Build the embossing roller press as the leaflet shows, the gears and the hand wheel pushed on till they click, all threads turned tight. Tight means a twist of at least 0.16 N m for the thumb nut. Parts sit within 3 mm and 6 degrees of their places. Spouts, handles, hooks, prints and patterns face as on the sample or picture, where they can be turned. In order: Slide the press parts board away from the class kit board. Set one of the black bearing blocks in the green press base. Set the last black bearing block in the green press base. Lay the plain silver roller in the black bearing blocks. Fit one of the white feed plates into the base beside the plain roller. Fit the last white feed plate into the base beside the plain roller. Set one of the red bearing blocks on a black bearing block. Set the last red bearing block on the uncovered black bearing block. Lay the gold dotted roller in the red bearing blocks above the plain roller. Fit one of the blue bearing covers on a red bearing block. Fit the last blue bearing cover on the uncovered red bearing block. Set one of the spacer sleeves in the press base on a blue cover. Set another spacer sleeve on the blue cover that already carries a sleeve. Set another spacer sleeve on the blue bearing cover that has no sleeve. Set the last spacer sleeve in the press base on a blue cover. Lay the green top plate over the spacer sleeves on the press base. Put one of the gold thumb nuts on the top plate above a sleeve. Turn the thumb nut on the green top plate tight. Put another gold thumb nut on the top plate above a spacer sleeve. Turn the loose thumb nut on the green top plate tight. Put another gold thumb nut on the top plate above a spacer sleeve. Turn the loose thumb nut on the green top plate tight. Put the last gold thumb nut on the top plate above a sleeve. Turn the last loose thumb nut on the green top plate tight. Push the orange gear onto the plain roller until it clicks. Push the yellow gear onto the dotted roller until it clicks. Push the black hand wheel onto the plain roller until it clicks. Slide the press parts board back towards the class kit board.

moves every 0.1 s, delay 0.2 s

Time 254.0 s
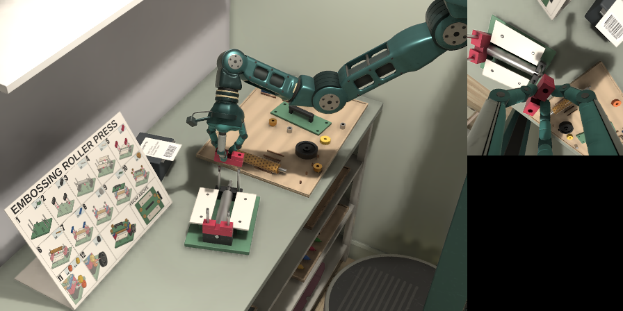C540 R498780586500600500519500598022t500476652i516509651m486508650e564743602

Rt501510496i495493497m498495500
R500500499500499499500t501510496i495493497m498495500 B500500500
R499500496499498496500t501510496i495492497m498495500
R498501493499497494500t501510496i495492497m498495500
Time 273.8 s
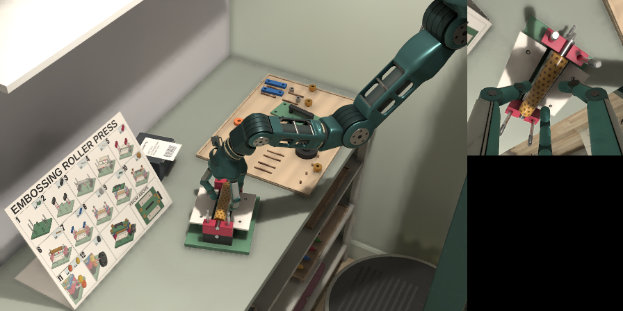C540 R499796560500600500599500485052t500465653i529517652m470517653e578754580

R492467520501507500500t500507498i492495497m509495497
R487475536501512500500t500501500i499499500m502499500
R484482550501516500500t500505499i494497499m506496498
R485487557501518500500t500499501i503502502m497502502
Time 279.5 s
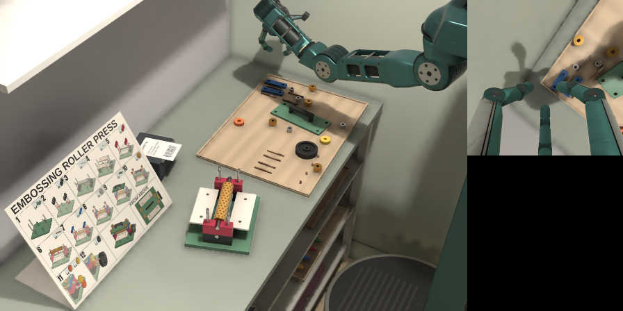C540 R540786727512596527461530413045t500469653i527516653m473515653e573755653

R500520500e500520500
R500519500e500520500
R500520500e500520500
R500519500e500520500
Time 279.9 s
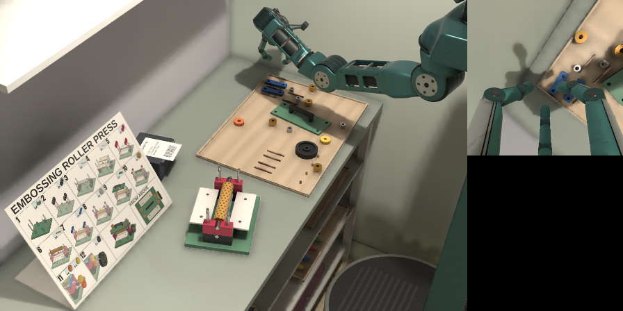C540 R540794727512596527461530413045t500469653i527516653m473515653e573763653

R500516500e499519501
R500510500e499514501
R500504500
hold
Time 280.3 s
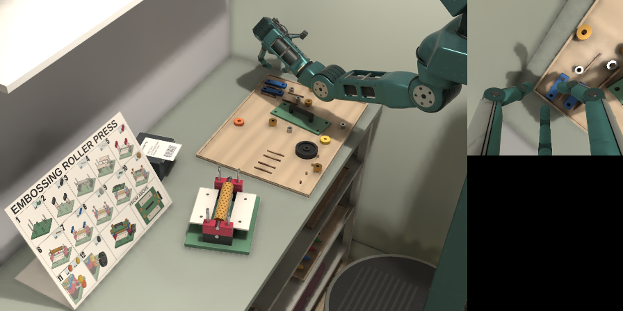C540 R540802727512596527461530413045t500469653i527516653m473515653e573772653

hold
hold
hold
R500509499
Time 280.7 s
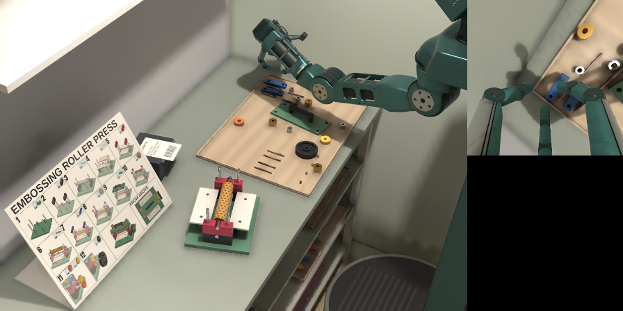C540 R540803727512596527461530413045t500469653i527516653m473515653e573773653

R500518499
R500521499
R500519500
R500518500
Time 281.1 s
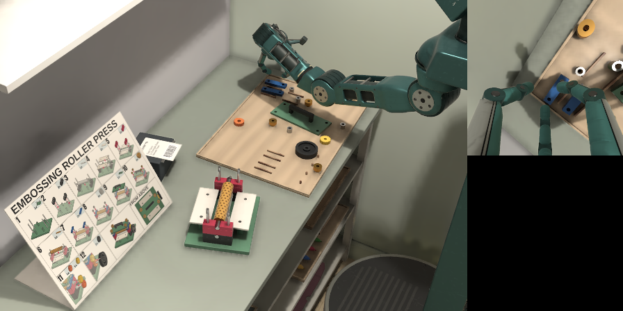C540 R541808727512596527461530413045t500469653i527516653m473515653e574775653

R501517500
R500511500
hold
hold
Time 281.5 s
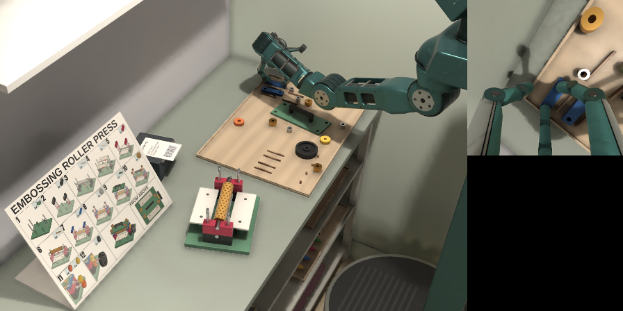C540 R540814727512596527461530413045t500469653i527516652m474515653e574778652

hold
R504504506
R507504511m499501500
R506502510
R502498505
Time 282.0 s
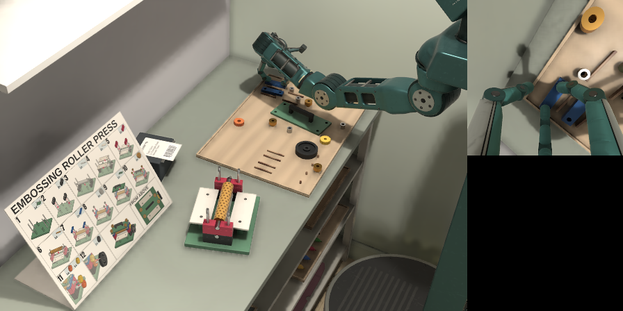C540 R541814727512595527461530413045t500469653i527515652m474515652e575777652

R501493501
R500489500
R500491500
R500496500
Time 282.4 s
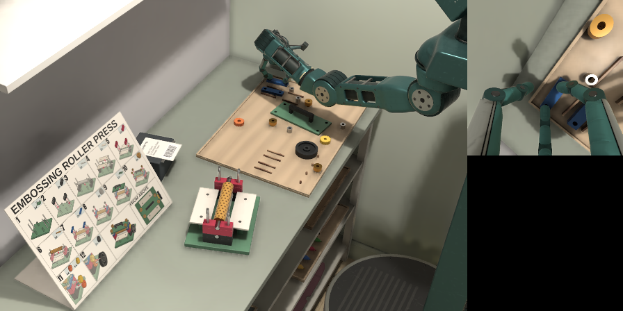C540 R542813730512596527461529413046t500469653i527516652m473516652e575776654

hold
R500500500
R500499500499500500500t500503500i497499500m502499500
R499493499496500501500t500504500i496497500m504498500
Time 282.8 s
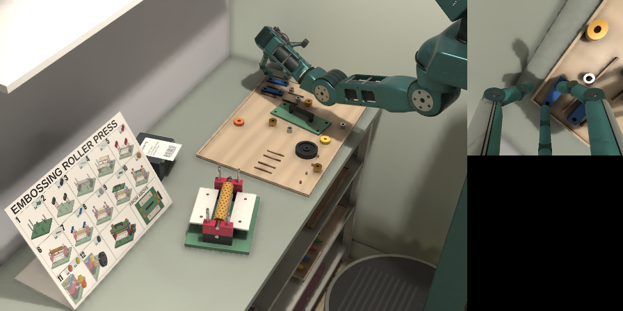C540 R542811730512596527461530413046t500469653i527516653m473516652e575775654

R498488498493500503500t500502500i499499500m501499500
R498488496488500506500t500504498i495497498m505497498
R497492493485500507500t500501500i498499500m502499500
R498494493485500507500t500504499i495497499m504498499
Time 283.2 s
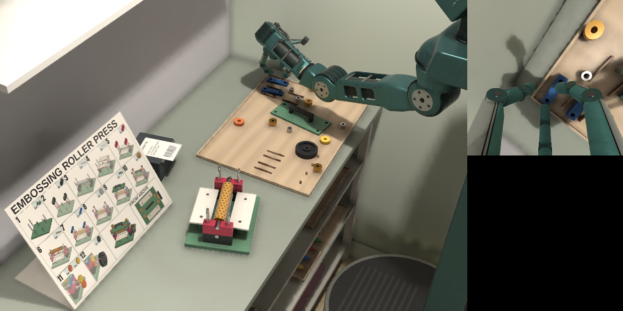C540 R542808729510597522461524411040t500472653i524514653m475514652e575772656

R498495493488500506500t500508498i491495497m509495497
R499496496493500504500t500499501i501501501m500500501
Rt500497501
Rm495503502
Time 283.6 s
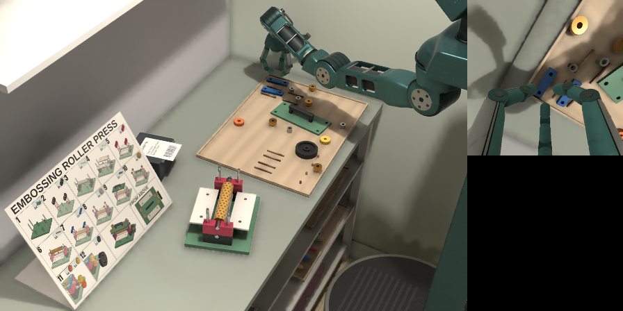C540 R541806726501600502460503409029t500477651i519511651m480512651e576764661

hold
R499503500
R500514500
R500526500
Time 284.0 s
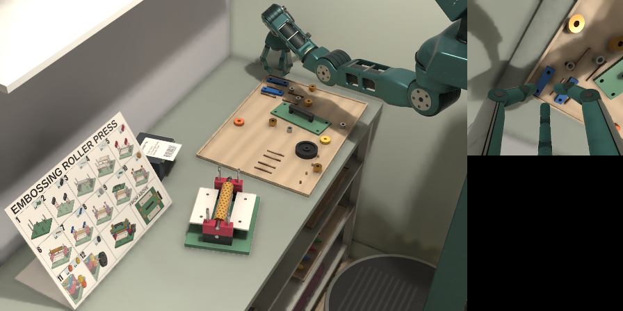C540 R540805726500600500460500408035t500474652i522513653m478513652e576763662

R500530500
R500526500
R500516500
hold
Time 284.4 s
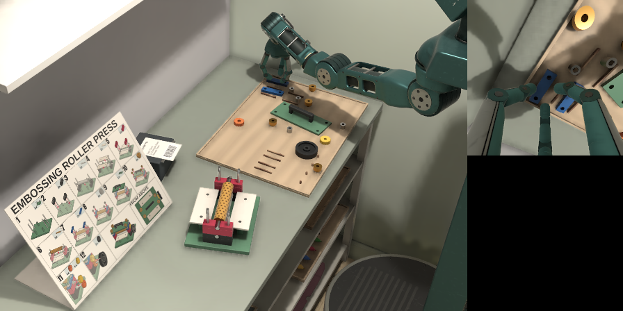C540 R540814726500600500460500408036t500474652i523513653m477513652e577766661

hold
Rt500502500i498499500m502499500
Rt500505500i496498500m504498500
hold
Rt500502500i496498500m504498500
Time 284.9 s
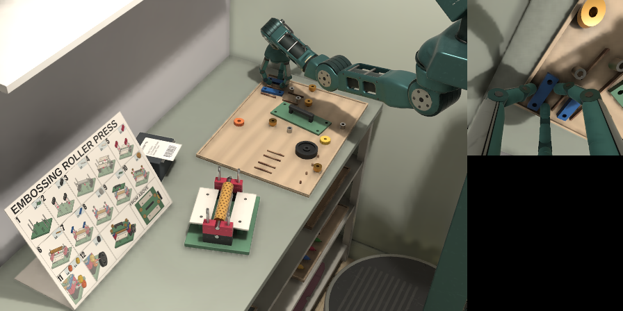C540 R540817726500600500460500408035t500474652i522513652m477513652e577767661

Rt500499500i495497500m499500500
Rt500504498i496497498m504498498
Rt500508497i492496496m508495496
Rt500511496i491495495m511493495
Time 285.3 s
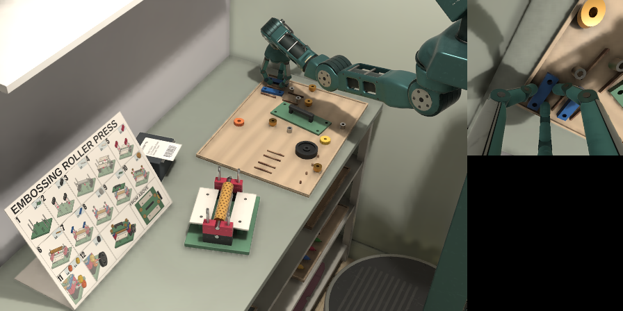C540 R540817726500600500460500408030t500476653i520512653m480512653e577767661

Rm509494496
Rt500509497m507495497
Ri492495496m508496496
R499499500
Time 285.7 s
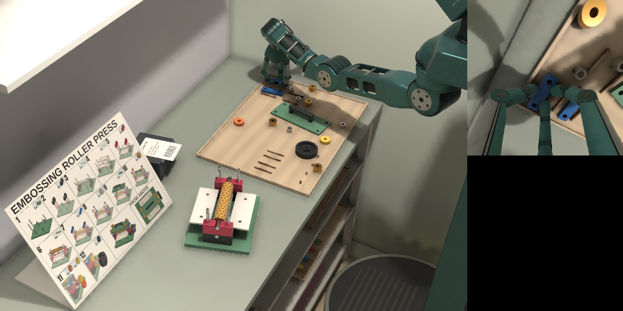C540 R541817726500600500460500408025t500477652i517510651m483510651e577767661

R499496500
R499491500
R500486500
R501484500
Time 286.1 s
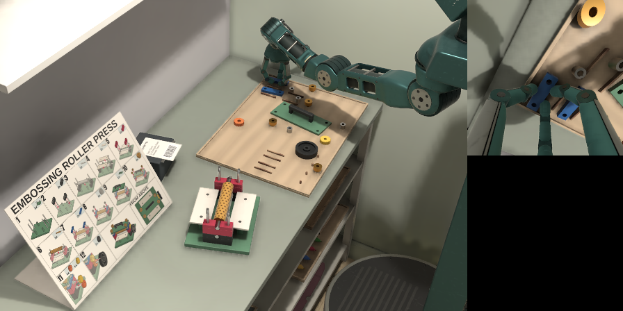C540 R540817726500600500460500408024t500476653i516509650m484509650e577767661

R501486500
R500491500
hold
hold
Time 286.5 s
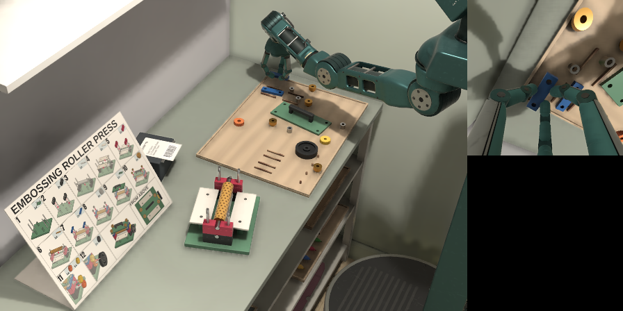C540 R540811726500600500460500408023t500476653i516509650m484509650e577765661

hold
R496488498500501501500
R489477496500502504500
R472476490501506510500
R456485483501509515500
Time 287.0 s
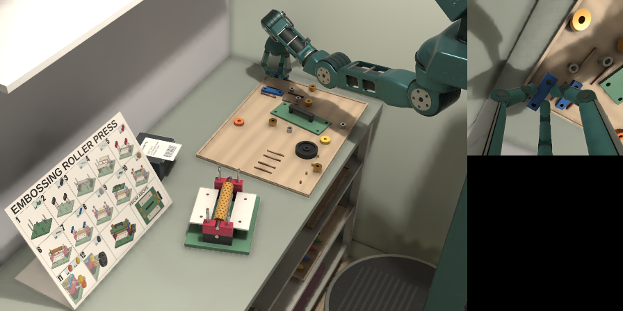C540 R540809725499600500459500409023t500476653i516509650m484509650e576764661

R446489478501511519500
R443490476500512521500
R444488474498513521500
R446487472497514521500
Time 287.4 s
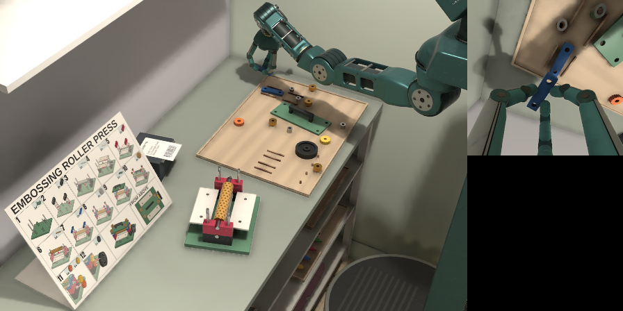C540 R523801719480598502450492414023t500476653i516509650m484509650e572760658

R447486470496514521500
R448486469495515521500
R449484467494516520500
R451483465492516520500
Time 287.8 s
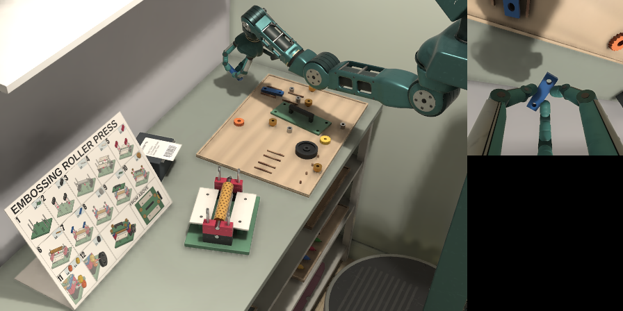C540 R500796707452588505440472426023t500476653i516509650m484509650e566760652

R453482463490517520500
R455482461489518520500
R457482457487519520500
R460482454485520519500
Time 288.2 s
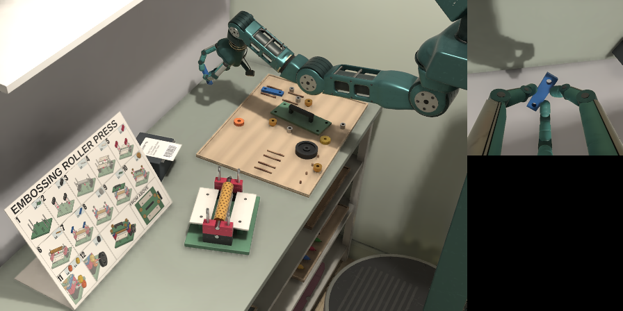C540 R479788692431572510436446446023t500476653i515509650m484509650e560759644

R463483451482521518500
R467484449480522517500
R472487446478523514500
R477490443476523512500
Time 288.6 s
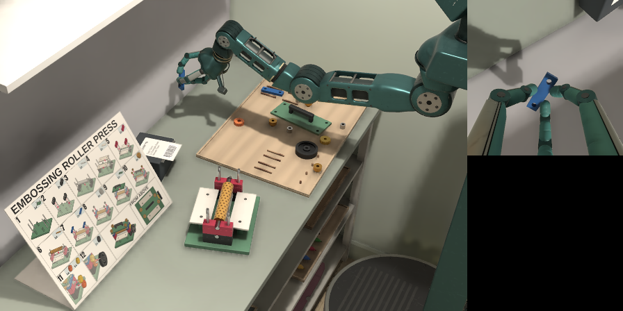C540 R463781675419556517441424473023t500476653i515509650m484509650e555759633

R483493440475523509500
R489498438474523507500
R494501437474523504500
R499504437474522501500
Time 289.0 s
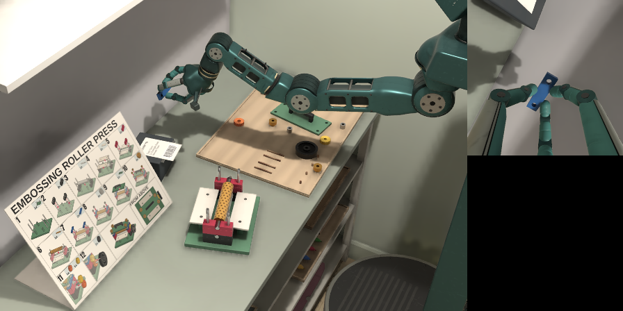C540 R452776649417548529457413524023t500476653i515509650m484509650e550759621

R504505438475520498500
R509506438476519496500
R513507439477518494500
R516508440478517492500
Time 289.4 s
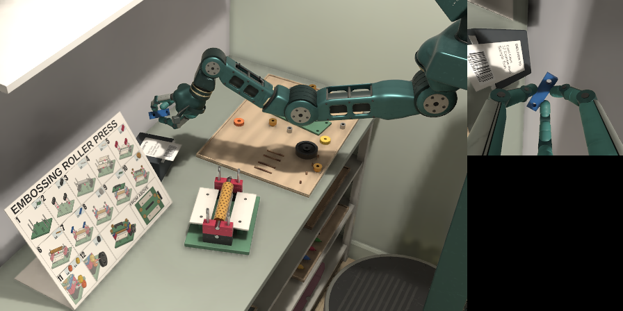C540 R451777626426557535472426561023t500476653i515509650m484509650e548759608

R519508441480516490500
R521507442481515489500
R524507443482514488500
R527506445484513487500
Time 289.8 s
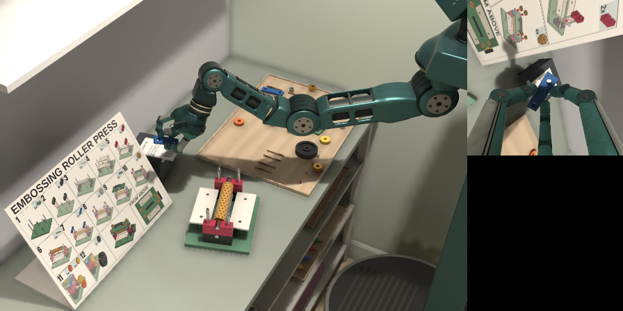C540 R459781597443577530486455588023t500476653i515509650m484509650e548759597

R529504445485512486500
R531503446485511486500
R532501448486511485500
R533501450488511484500
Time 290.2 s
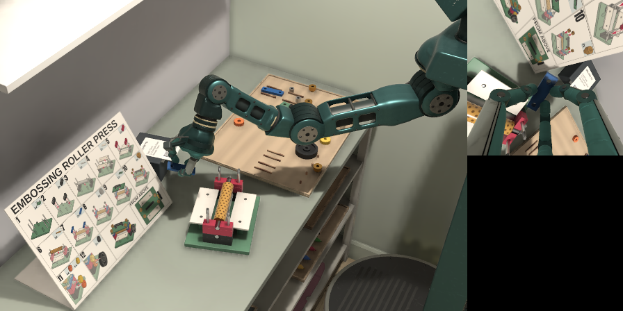C540 R471784573464591519498479598023t500476653i515509650m484509650e549759588

R531498455490509485500
R529498462492507487500
R524497470494506489500
R518498478495505492500
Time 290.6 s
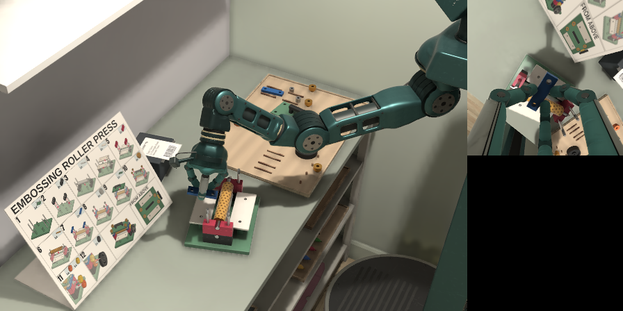C540 R484785554485599508509493599023t500476653i515509650m484509650e550759579

R510499488497503495500
hold
hold
hold
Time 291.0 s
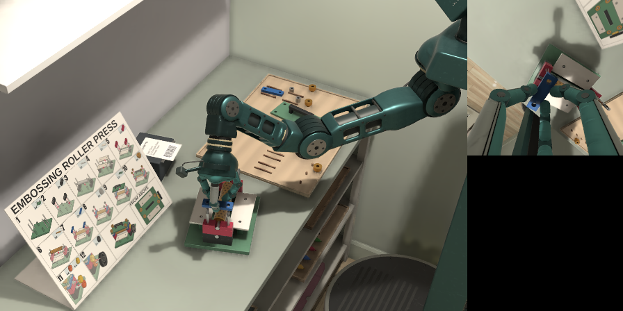C540 R494784542500600500516500599023t500476653i515509650m484509650e551760576

hold
R499500501496499502500
R499501502493499503500
R499503504493500502500
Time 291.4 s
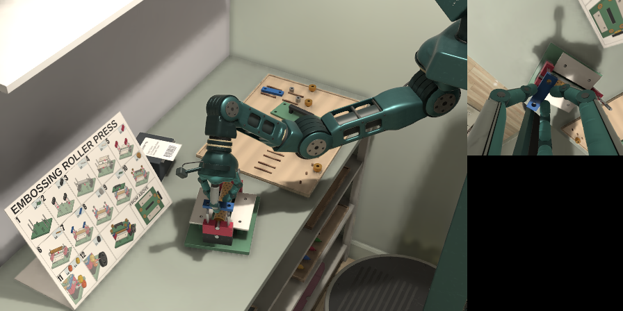C540 R494784542500600500516500599023t500476653i515509650m484509650e551759576

R500505503494500501500
hold
R500502500
R500500500500500501500
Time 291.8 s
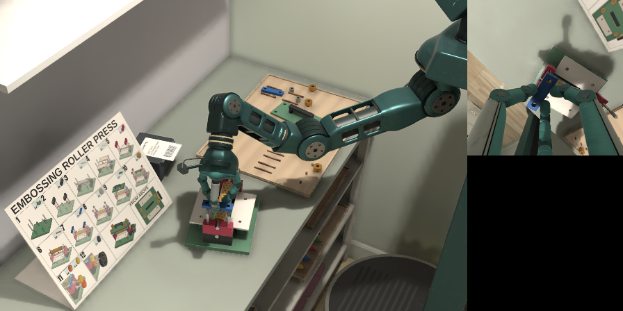C540 R494785543497599490516510598023t500476653i515509650m484509650e552765579

hold
hold
hold
R500502500500500499500
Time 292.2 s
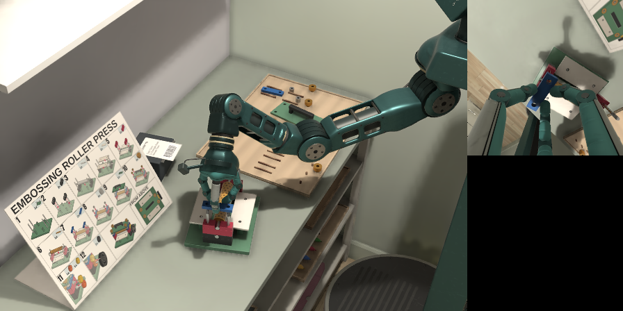C540 R494785543496599490515511598023t500476653i515509650m484509650e552766580

R499504500
R499506500
R500506500
R501505500
R500503500
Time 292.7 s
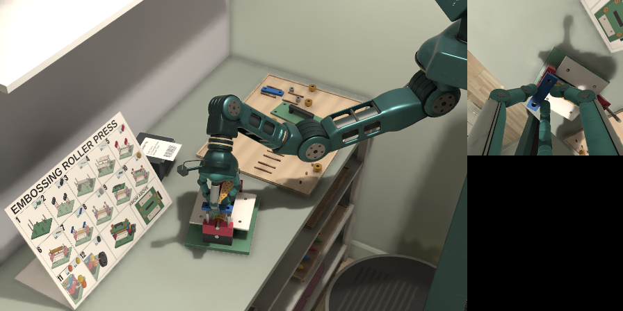C540 R493786542497599490515511598023t500476653i515509650m484509650e552766580

hold
R500500500
hold
R500503500
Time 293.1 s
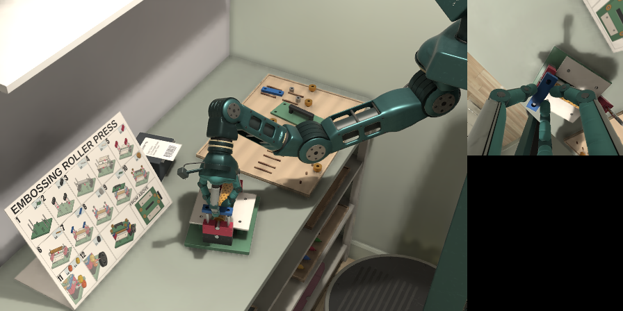C540 R493788542497599490515510598023t500476653i515509650m485509650e553767580

R500513500
R500523500
R500525500
R500520500i494497498m505497498
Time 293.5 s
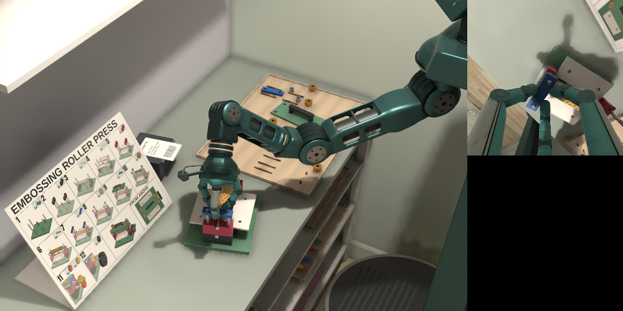C540 R494790542497599490515510598023t500476653i515509650m485509650e553768580

R500511501t500506497i499499499m501499499
Rt500500499i505503502m495503502
Rt500497499i508505502m492505502
Rt500496500i509505502m491505503
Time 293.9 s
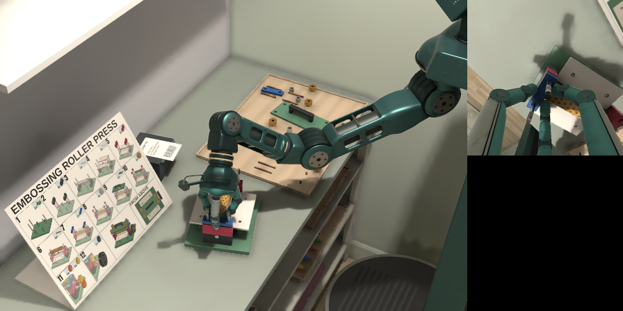C540 R494798542497599490515511598023t500476653i515509650m485509650e555773580

Ri507504501m493504502
Rt500499500i503502500m497502500
Rm499500500
Ri499500500
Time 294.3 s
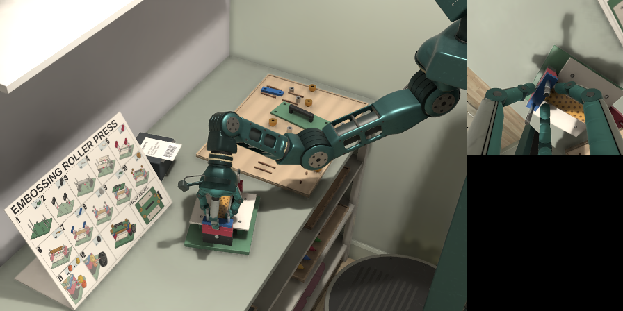C540 R493799543497599490516510598040t500472652i525514652m475514653e555773580

Rm501500500
hold
R500495500
R500483500
R500470500t500497500i503501500m498501500
R498463502501500501500
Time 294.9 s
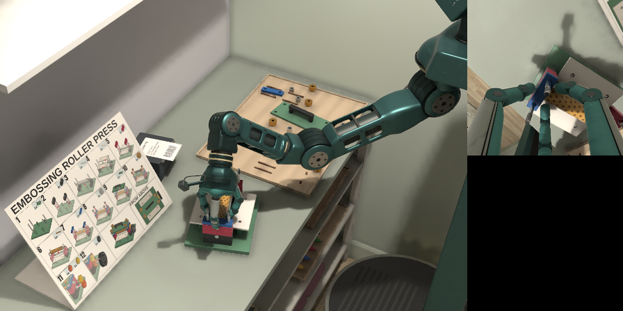C540 R493798543497599490515510598040t500472652i524514652m476514652e555773580

R493465510502499503500
R482474526505498508500
R473484540508497513500
R469490548510496515500
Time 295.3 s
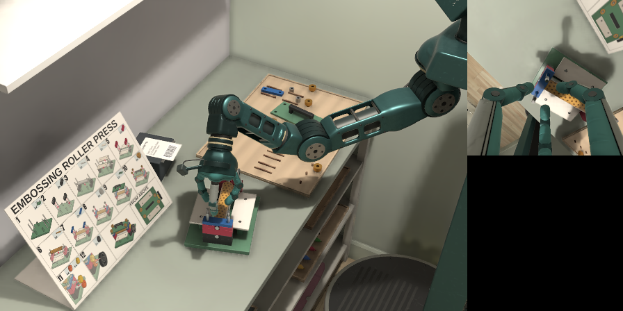C540 R493786543496599491515510598044t500470652i526515652m474515653e552764580

R470491551511496515500
R472491552512496514500
R474490553513495514500
R475489554514495513500
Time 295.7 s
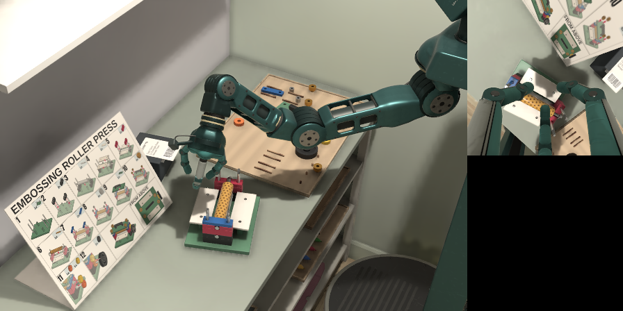C540 R479779563476597503509499600045t500469652i527516652m474515653e549760587

R478489555515495512500
R480489555515494511500
R482488556516494511500
R485487557516493510500
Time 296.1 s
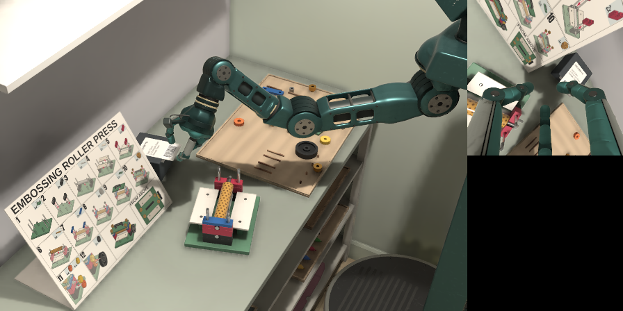C540 R468775586457588518503481598045t500469652i527516652m474515653e548758595

R487486557517493509500
R490486558518493508500
R492486558519493506500
R495486559519492505500
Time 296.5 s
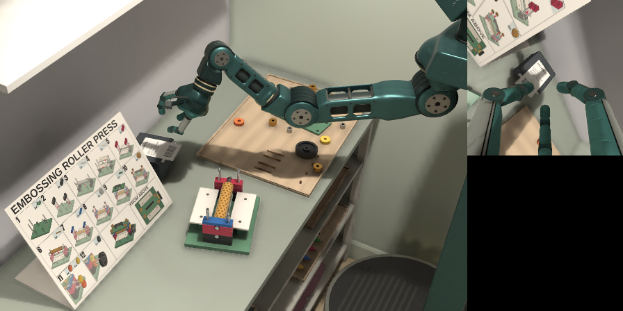C540 R460769610442575532498460592045t500469652i527516652m474515653e547756604

R498485559519492504500
R501485559520492503500
R504485558521491501500
R507486558522491499500
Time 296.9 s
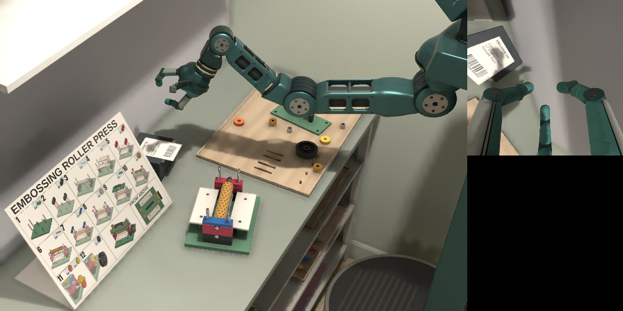C540 R457763635432560543493437577045t500469652i527516652m474515653e548755614

R510487558522491497500
R513488558521490496500
R516490555520490494500
R517492549518491493500
